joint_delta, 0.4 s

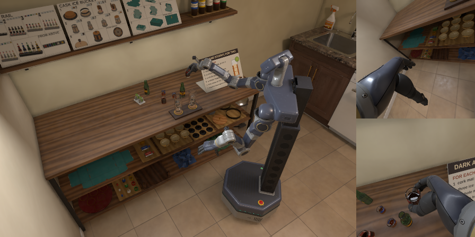R joints 36 66 -40 77 7 -87 96, 684 -384 221, 66 13 -74, 20 -98 0, 35, tips 15 21 124, 24 71 125, 6 71 125, -10 43 56, -22 42 51. L joints -5 20 45 128 13 -115 -35, 379 311 63, 0 -4 -100, -100 4 -1, 96, tips 15 12 123, 21 -106 124, 4 -106 125, -13 -107 122, -28 -104 102. Torso joints 553. Base. Camera 263 1383 1328, 21 -71 -67, -97 -26 -3

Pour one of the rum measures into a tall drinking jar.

R546488523573635525354486t502523494i499488497m500488496r500499501l500500500
